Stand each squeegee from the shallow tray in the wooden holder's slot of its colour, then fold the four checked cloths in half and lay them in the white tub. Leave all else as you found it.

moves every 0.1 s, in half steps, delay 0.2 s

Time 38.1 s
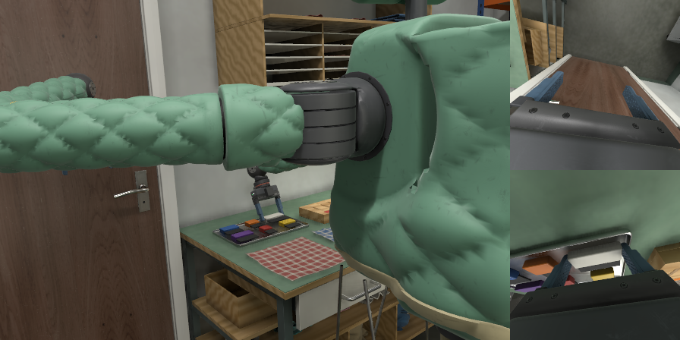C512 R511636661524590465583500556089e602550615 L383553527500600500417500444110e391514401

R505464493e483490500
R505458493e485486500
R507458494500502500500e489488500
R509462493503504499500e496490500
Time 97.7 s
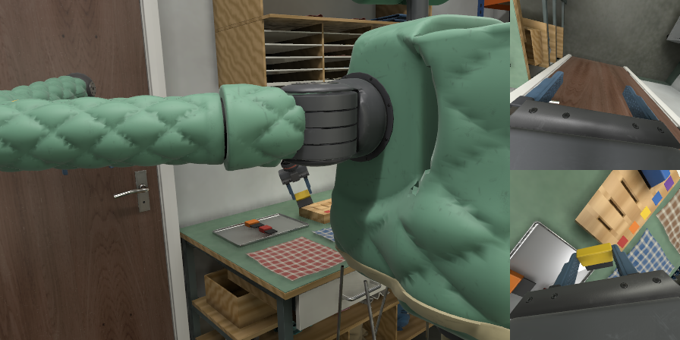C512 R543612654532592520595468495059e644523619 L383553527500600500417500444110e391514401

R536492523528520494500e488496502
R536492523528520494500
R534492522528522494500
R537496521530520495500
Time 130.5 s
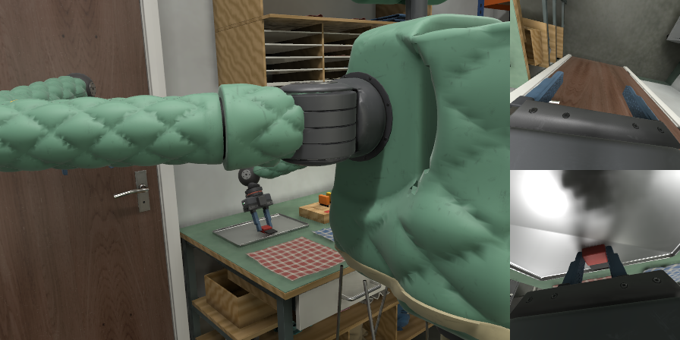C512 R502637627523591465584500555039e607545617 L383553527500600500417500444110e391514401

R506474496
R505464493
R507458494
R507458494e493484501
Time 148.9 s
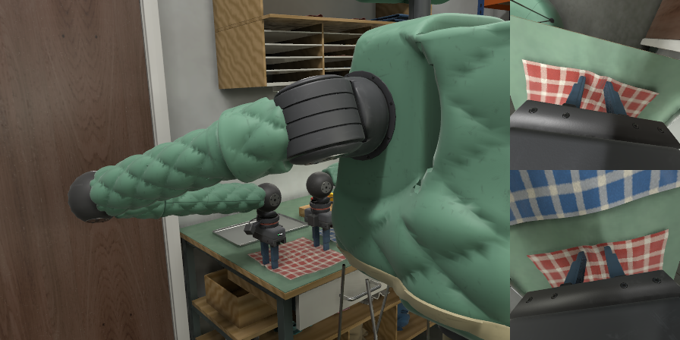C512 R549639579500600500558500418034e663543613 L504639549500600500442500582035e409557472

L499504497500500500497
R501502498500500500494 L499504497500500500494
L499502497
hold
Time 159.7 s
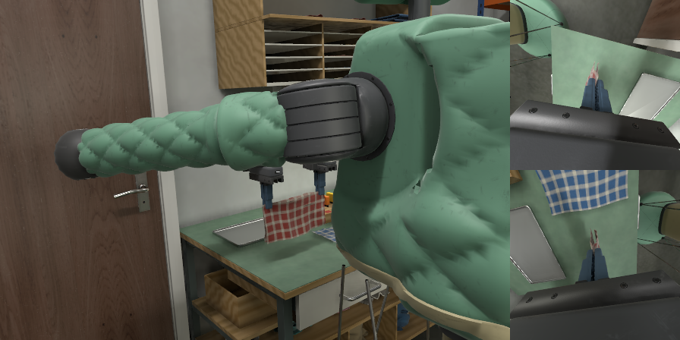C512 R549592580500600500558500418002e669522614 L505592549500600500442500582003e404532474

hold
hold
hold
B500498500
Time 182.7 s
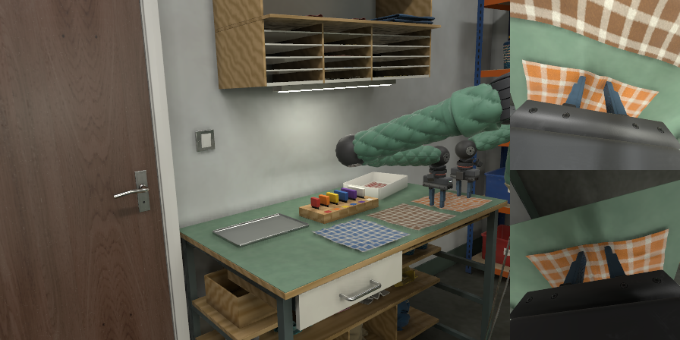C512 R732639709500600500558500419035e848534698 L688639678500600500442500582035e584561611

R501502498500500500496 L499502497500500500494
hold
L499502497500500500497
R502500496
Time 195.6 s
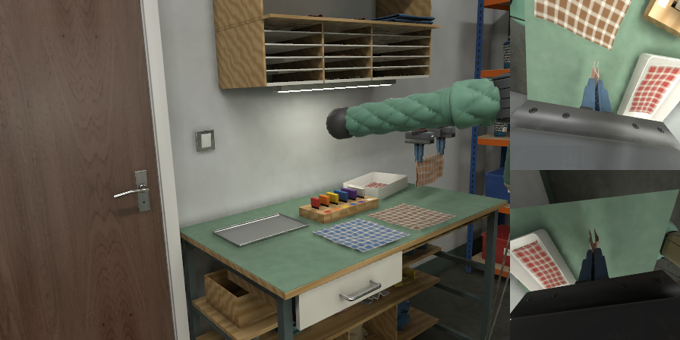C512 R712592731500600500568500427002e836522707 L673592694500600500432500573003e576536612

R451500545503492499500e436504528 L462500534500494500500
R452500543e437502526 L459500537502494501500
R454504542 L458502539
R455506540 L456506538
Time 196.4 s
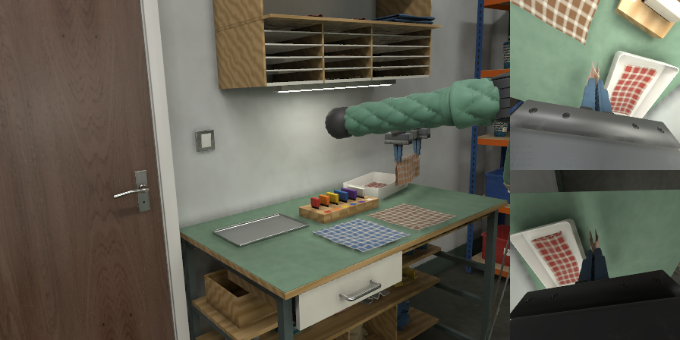C512 R692595750501600500573500432002e813523716 L656595711500600500426500567003e576536612

R459518535e436512514 L458518532e514510512
R463520532 L461522531e516512513
R464524530 L464526530e518516514
R466530529 L466532529e522524516
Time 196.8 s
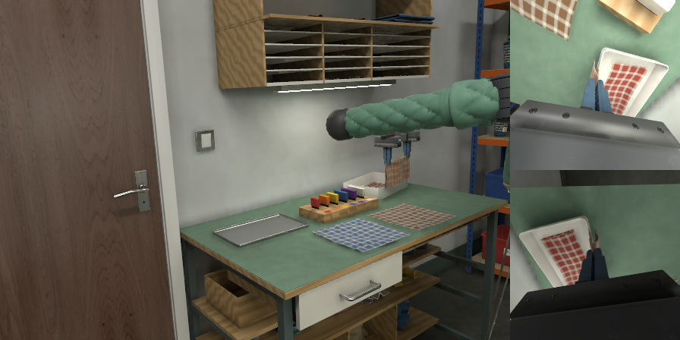C512 R683599758501600500573500432002e803525719 L647599719500600500426500567003e577537613

R467538527 L468536526e522524516
R468542526 L470542526e525528517
R470544526 L468544526e525528517
R468544526 L470546526e529530519
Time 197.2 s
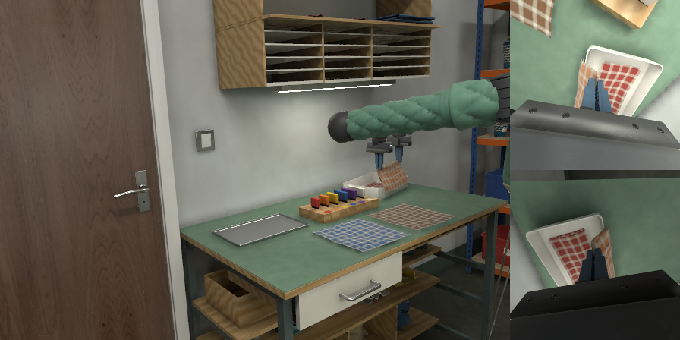C512 R676606765500600500573500432002e793528721 L639606726500600500426500567003e579540614

R468544526 L468544526e530528521
R467542527 L469542528e534528523
R468538530 L464538528e536528524
R466534529 L466536529e538524524
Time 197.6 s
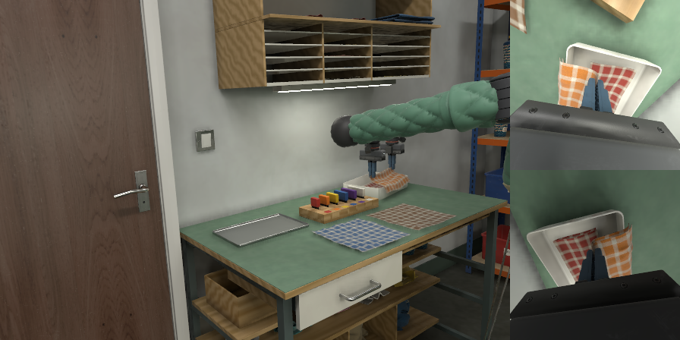C512 R670615770500600500573500432002e783533721 L634615731500600500426500568003e582544616

R464534528 L466534529
R467532527 L467532527
R470528526 L468528526
R471524523 L473524523
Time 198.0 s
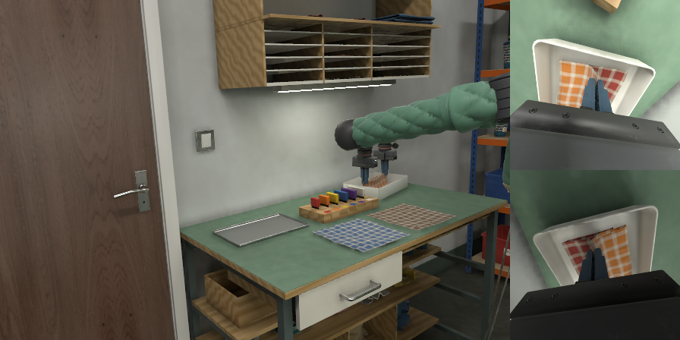C512 R663624777500600500573500432002e772537721 L627624738500600500426500568003e586548619

R474520520 L474520520
R478516517 L478516517
R484510513 L484512513
R487506510 L487508510
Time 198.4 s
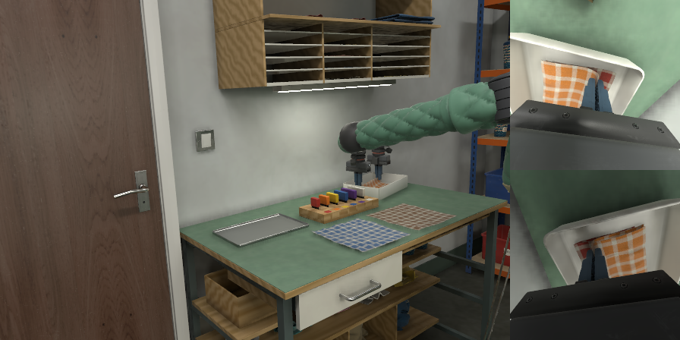C512 R656631784501600500573500432002e762542720 L619631744500600500426500567003e591551622

R491502507 L490504504
R493500501 L495500502
hold
hold
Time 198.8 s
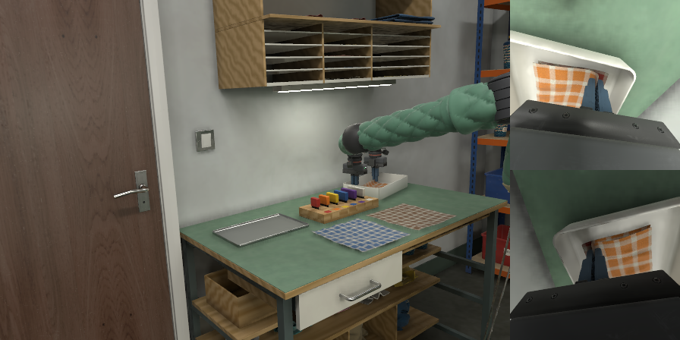C512 R653633786500600500573500432002e757544719 L617634747500600500426500567003e594552623

hold
R501496498500498500500
R501496498500498500525 L499496497500500500525
hold
hold
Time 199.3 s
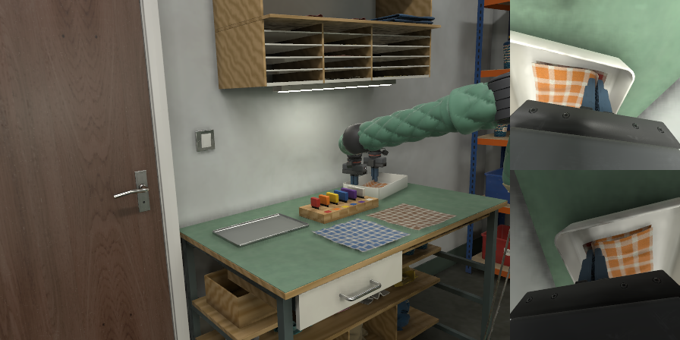C512 R653634787500600500574500433002e756544719 L616634747500600500426500567003e594552624

hold
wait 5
R500494496 L502494496
R500490496 L502490496
R501482498e472500495 L499482497
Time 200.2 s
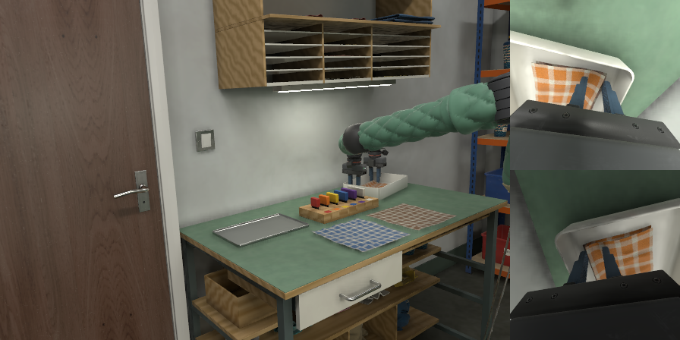C512 R653634787500600500574500433027e757544719 L616634747500600500426500567028e594552624

R501474498 L499476497
R501464498 L500468496
R500456496500500500523 L500462494
R500450494 L500454496e514484514
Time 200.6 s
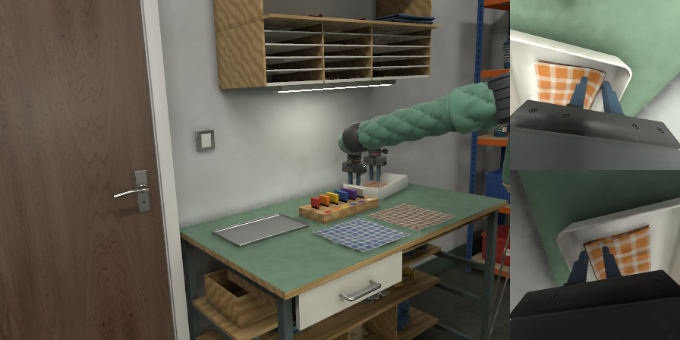C512 R653631787500600500574500433027e757542720 L616632747500600500426500567028e593551624

R500448494 L502450494501500498523e511480515
R502454494 L502450494
R501460492500502500500 L501458492
R504474484 L502470490500502500500
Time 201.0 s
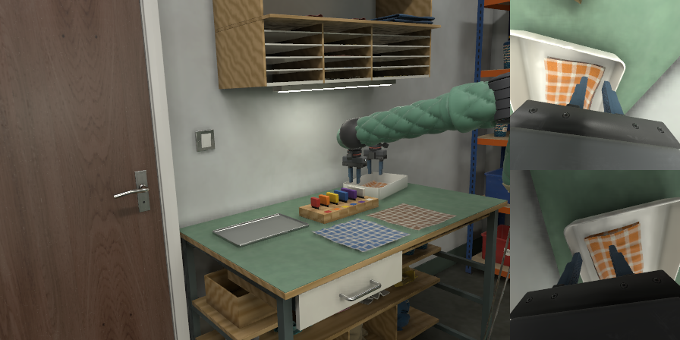C512 R653623786500600500574500433050e760538721 L616623747500600500426500567031e591546623

R508482480500504500500 L502478484500504500500
R509486467500504500500 L507484473500504500500
R511486457500504500500e506500500 L507486462500504500500
R514486445500504500500e513502501 L510486450500506500500
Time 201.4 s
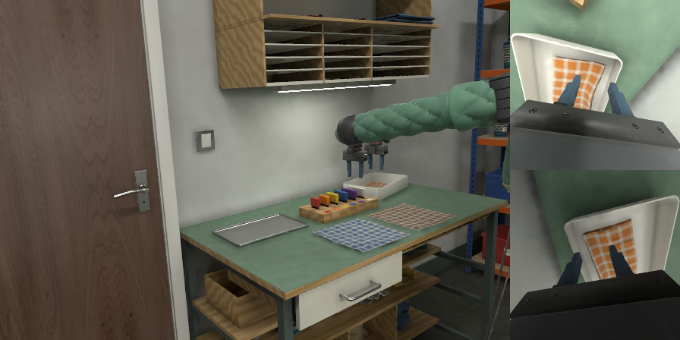C512 R654617784500600500573500432050e763535721 L617617745500600501427500569051e588543621

R518488436500504500500e522502500 L510488439
R520490426500504500500e526504500 L511488431498504499500
R522490422500506500500e529506499 L514492426498506499500
R523490419498506499500e527506498 L514492419
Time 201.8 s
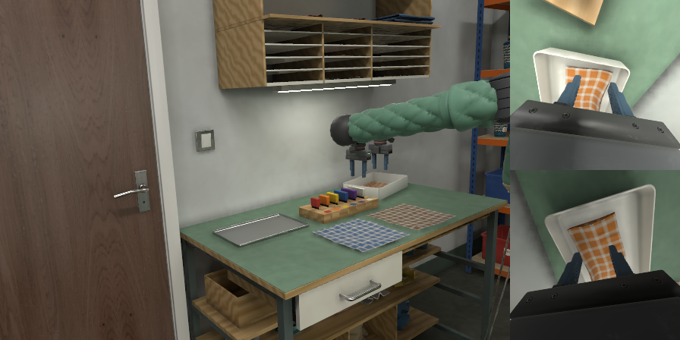C512 R657615774500600501571500429050e771533722 L619615736500600501429499571051e580543615

R524492412498504499500e529506497 L514494415500504500500
R524494406498504499500e529506497 L514492410500506500500
R523494403498504499500e525506497 L514492408498506499500
R522494401498504499500e523508497 L514494408498504499500
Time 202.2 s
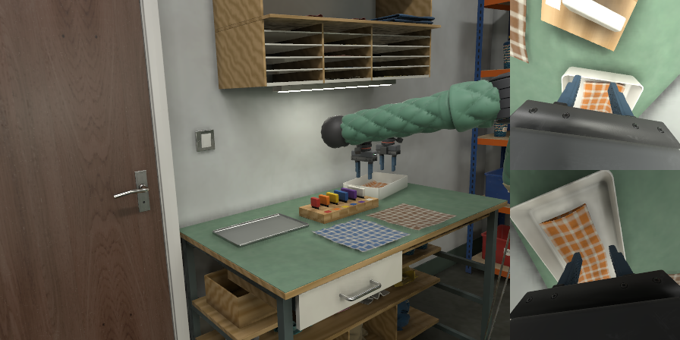C512 R661614759500600501568501427050e782532722 L622614722500600500431499573051e570543604

R522494405500504500500e519508497 L514494410499504497500
R521496407500504500500e514508497 L512496414499506497500
R521496409498504499500e514508497 L509496415
R517496412498504499500e505510498 L510496420500504500500
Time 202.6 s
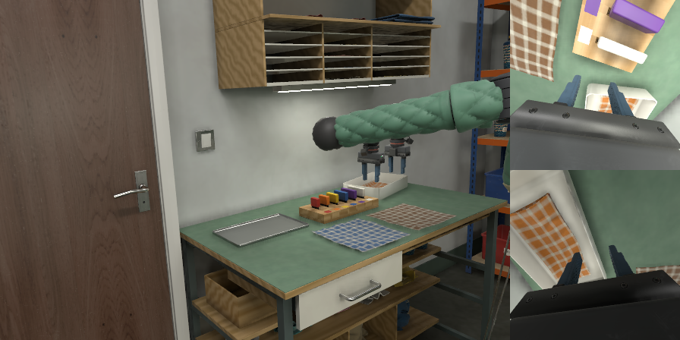C512 R666613740500600501566500425050e790532721 L625613704500600500434499575051e561543592

R513498417500506500500e503508499 L507498425500504500500
R512498420 L506502429498504499500
R511500427498504499500 L503504430
R508504428 L502508432500502500500e483506463
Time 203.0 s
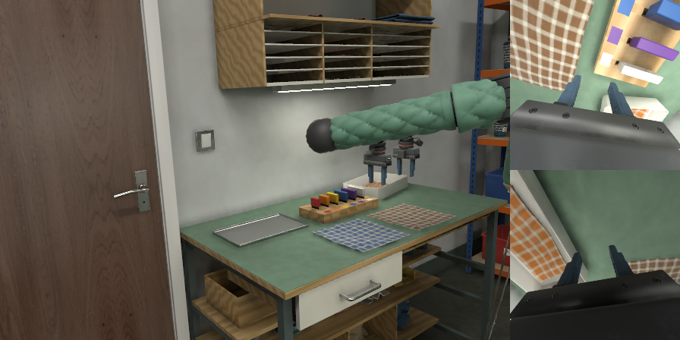C512 R670613719500600501563501422050e794532720 L627613685500600501437499578051e555543581

R507510427500502500500 L503512430500504500500e485506463
R504514428500502500500 L502514434e484506461
R503518425 L501518431e486512460
R500522426500502500500 L498522432500502500500
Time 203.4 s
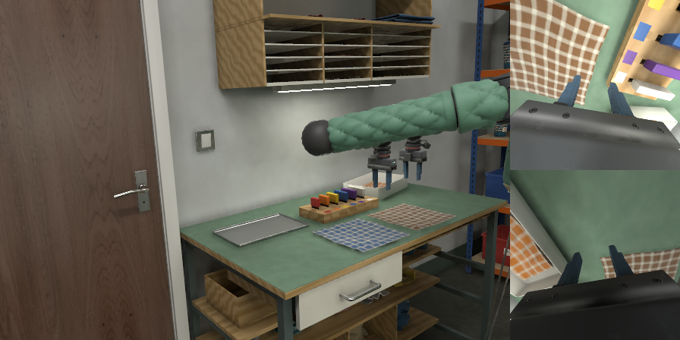C512 R672614704500600500562500421050e795534720 L628615671500600501439500579051e550543572

R498524428500504500500 L498524432
R498526428 L500526433498502499500
R497526434500502500500 L499526439498502499500
R498528438500502500500e468524500 L498526443500504500500
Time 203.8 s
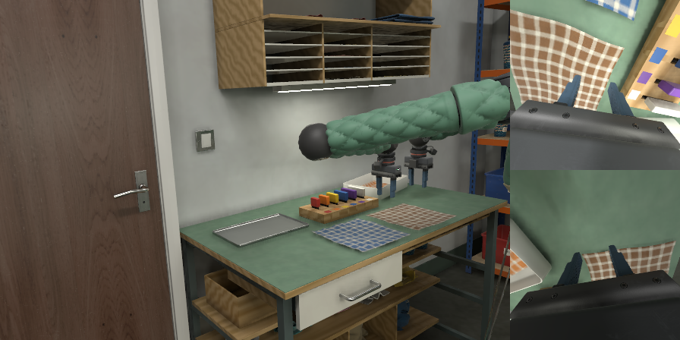C512 R672619689500600500560500420050e792538720 L628619657500600501440500580051e547545561

R498526443 L498524447
R497522449500502500500 L498522452
R497520455 L498520458
R496516462 L499514467500502500500
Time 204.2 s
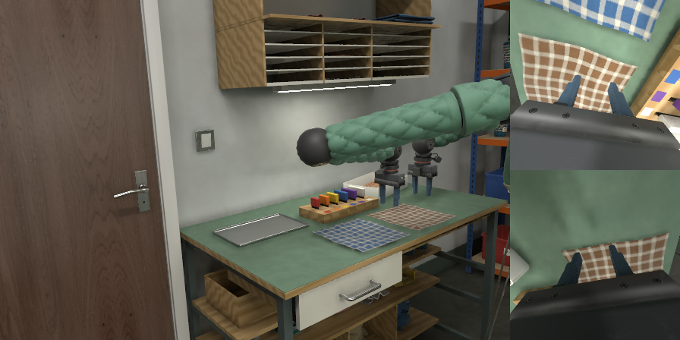C512 R672625678500600500559500419050e787542720 L627624646500600500442500581051e544548552

R497514466 L499514471
R498512473500502500500 L501512477
R500508480 L500508480
R501504487 L500504485
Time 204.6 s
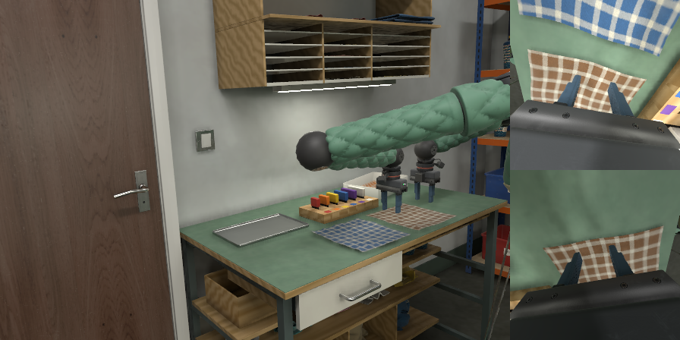C512 R671629669500600501558500419050e782547719 L627629638500600500442500582051e543550546

R501502492
L502498496
hold
hold
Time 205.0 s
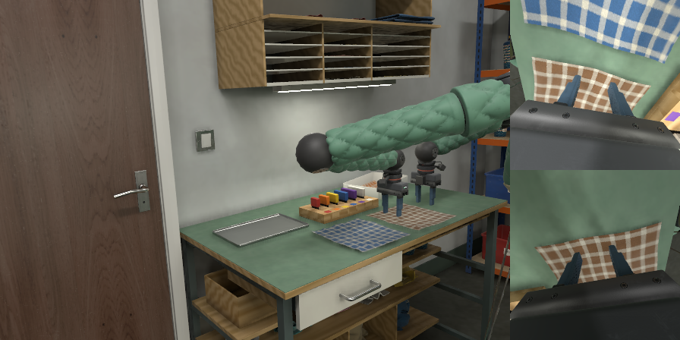C512 R670631666500600501557501418050e781548719 L626631635500600500442500582051e543550544

hold
hold
L503498499
R504498500 L504498500
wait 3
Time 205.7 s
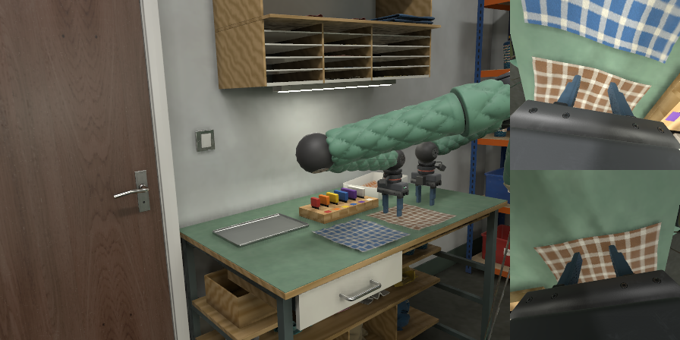C512 R671631666500600501557500418050e781548719 L627631635500600500442500582051e543550544

R501500498 L502500501
R503504499 L502504501
R503508499 L503508499
R503510499 L503510499
R503510499 L503510499
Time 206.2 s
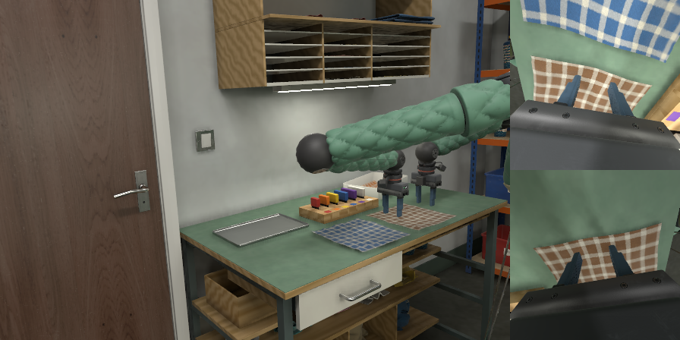C512 R671632666500600501557500418050e781549719 L627631635500600500442500582051e543551544

R504510500 L504510500
R504508502 L504508500
R502508501 L504510500
R502508501 L503510499
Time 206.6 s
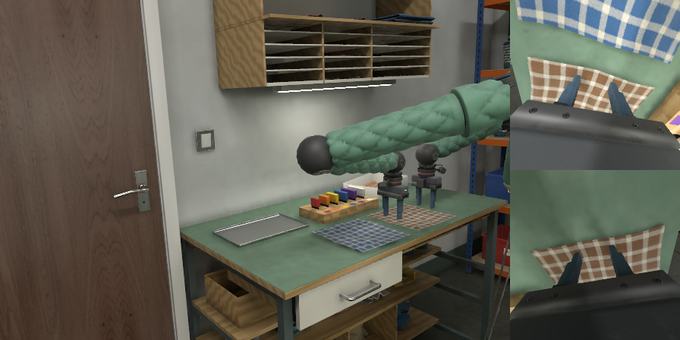C512 R671634666500600500557500418050e782550718 L627634635500600500442500582051e544552544

R503508499 L503508499e502502510
R503508499e496502500 L503508499
R503506499e497502501 L503506499
Re496502500
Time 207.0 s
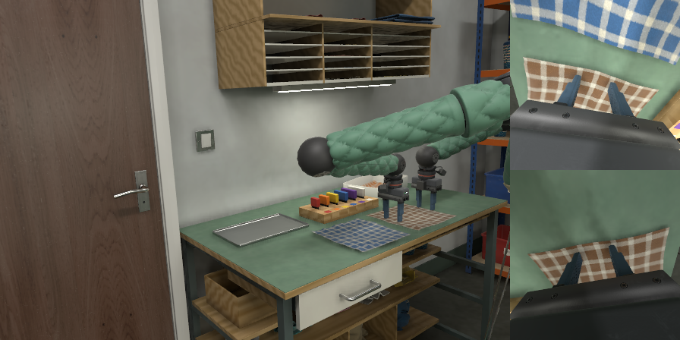C512 R671637666500600501557500418050e782551718 L627637635500600500442500582051e544553545

hold
hold
hold
R503500499 L503500499
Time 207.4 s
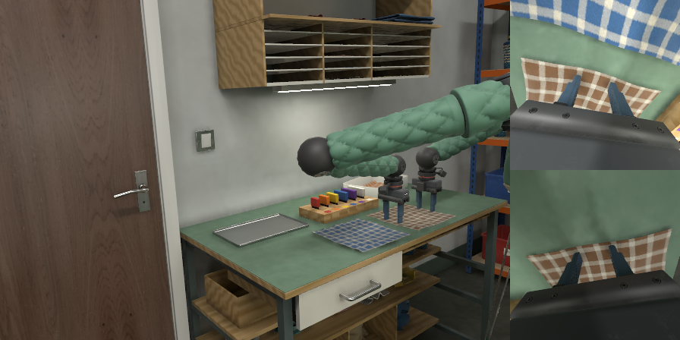C512 R672638666500600501557500418050e782551718 L628638635500600500442500582051e544553545

R503502499
R501502498 L503502499
R501502498 L500502500
R501502498 L501504498
R501504498 L501504498
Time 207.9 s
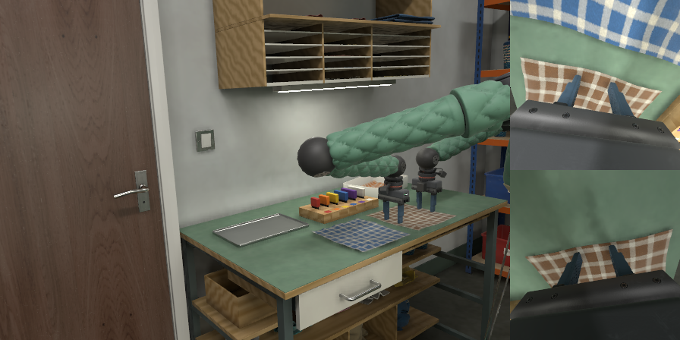C512 R672638666500600501557500418050e782552718 L628638635500600500442500582051e544554545

R503504499500500500495 L501504498499500502494
hold
hold
hold
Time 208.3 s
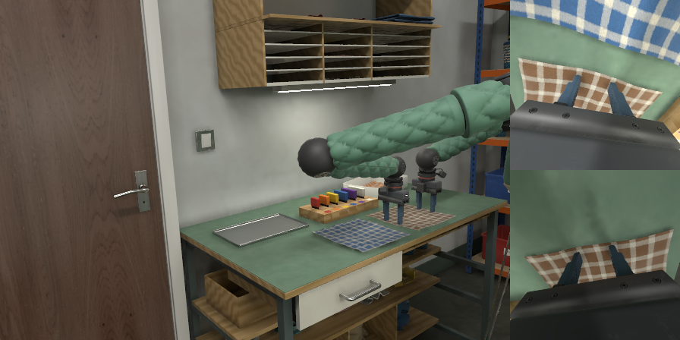C512 R672639666500600500557500418050e782552718 L628639635500600500442500582051e544554546

R501502498500500500494 L500502500500500500494
hold
R501502498500500500497
hold
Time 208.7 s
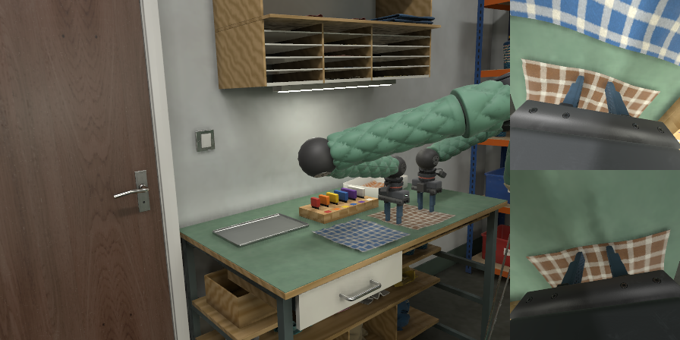C512 R672639666500600500557500418041e782552718 L628639635500600500442500582040e545554546

R501502498499500502496 L503502499500500500494
hold
R503502499500500500497
hold
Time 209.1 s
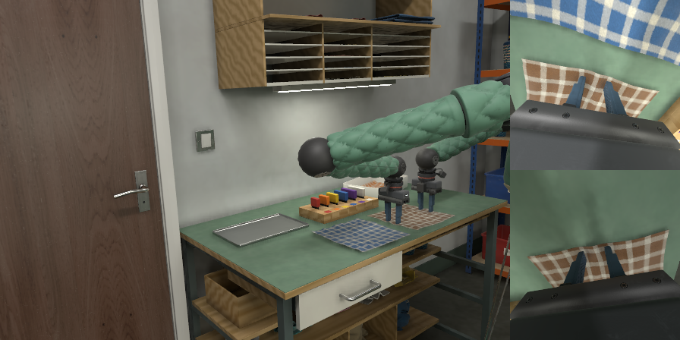C512 R672639666500600500557500418035e782552718 L628639635500600500442500582035e545554546

R503502499500500500496 L501502498501502498494
hold
R503504499500500500497 L503502499500500500500
hold
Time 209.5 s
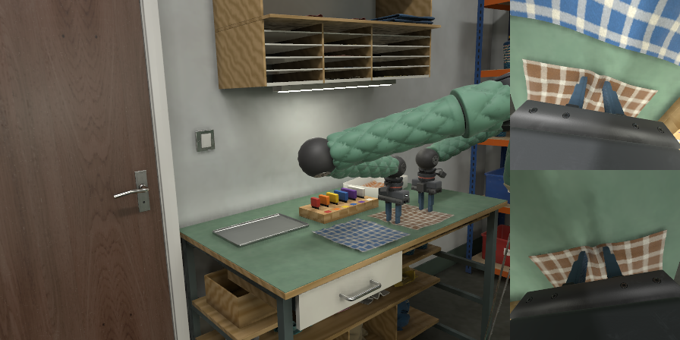C512 R672639666500600500557500418030e782552718 L628639635500600500443500582029e544554546

R503502499500500500496 L501502498500500500494
hold
hold
hold
